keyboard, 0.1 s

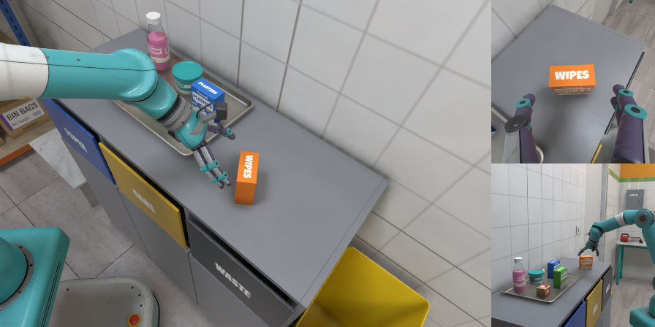R 0 484 380, 67 74 -6, -9 0 -100, 105, tips 0 -60 123, 10 59 124, -10 59 124. Camera 599, 6 80 60, 100 -8 0

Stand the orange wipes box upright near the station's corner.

> d9 f11 s1 x6 thumb 0 5 1 index 0 -4 1 middle 0 -5 1
